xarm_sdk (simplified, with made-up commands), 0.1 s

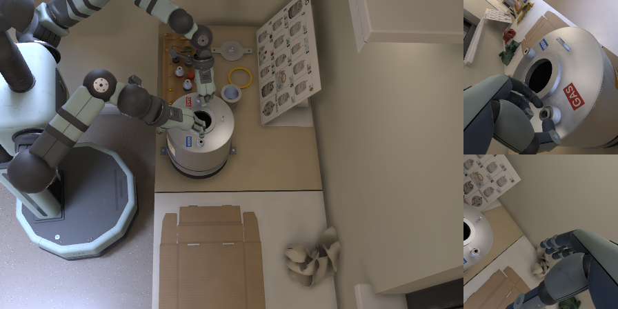R 453 -216 1227, 0 0 -100, 100 0 0, 81, tips 13 -10 103, 18 89 104, 3 90 105, -11 90 102. L 538 0 996, -1 1 -100, -9 100 1, 10, tips 14 -24 90, 15 -56 92, 6 -36 60, -8 -34 53. Base. Camera 412 -731 2264, 14 38 -91, 99 -14 9
right.set_servo_cartesian([453.3, -216.2, 1227.2, -179.9, 0.0, 90.0])
right.set_gripper_position(850)
right.move_thumb(12.5, -10.3, 103.3)
right.move_index(17.8, 89.0, 104.3)
right.move_middle(3.3, 89.6, 105.3)
right.move_ring(-10.5, 89.9, 102.2)
left.set_servo_cartesian([538.3, 0.3, 996.5, 179.3, -0.2, -174.6])
left.set_gripper_position(104)
left.move_thumb(14.4, -23.5, 90.4)
left.move_index(14.8, -55.9, 91.6)
left.move_middle(5.6, -36.1, 60.0)
left.move_ring(-8.4, -33.6, 53.5)
base.move(0.0, 0.0, 0.0)

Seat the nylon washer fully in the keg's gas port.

right.set_servo_cartesian([453.4, -216.3, 1227.1, -180.0, 0.1, 90.0])
left.set_servo_cartesian([538.9, 0.5, 996.9, 179.2, -0.3, -174.2])
left.move_thumb(14.6, -23.9, 90.4)
left.move_index(14.9, -55.4, 91.6)
left.move_middle(5.6, -36.2, 61.7)
left.move_ring(-8.4, -33.6, 55.1)
base.move(0.2, 0.1, 0.0)
